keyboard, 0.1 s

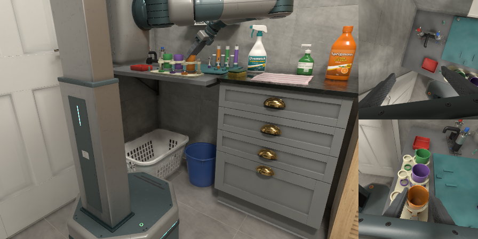R 62 113 1342, -56 72 42, 60 0 80, 55. L -227 -242 1575, -21 95 24, 95 25 -16, 128. Base. Camera 1093, 0 35 94, 100 1 0

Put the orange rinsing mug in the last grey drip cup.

R> x1
